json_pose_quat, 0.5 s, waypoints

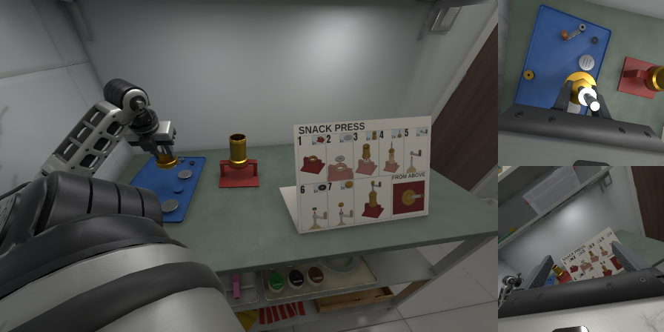R 407 -124 1218, 68 73 -7, 68 -67 -31, 110. L 198 593 937, 23 32 -92, 81 -59 0, 32. Base. Head 50 36. Camera 97 67 1232, 52 62 -59, 76 -64 0
{"right": {"position": [0.407, -0.124, 1.218], "rotation": [0.365, -0.708, -0.184, -0.576], "gripper": 0.110}, "left": {"position": [0.198, 0.593, 0.937], "rotation": [0.092, -0.874, -0.442, -0.179], "gripper": 0.032}, "base": [0.000, 0.000, 0.000], "head": [0.871, 0.627]}

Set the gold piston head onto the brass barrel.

{"left": {"position": [0.380, 0.560, 1.022], "rotation": [0.067, -0.925, -0.317, -0.198], "gripper": 0.024}, "head": [0.868, 0.627]}
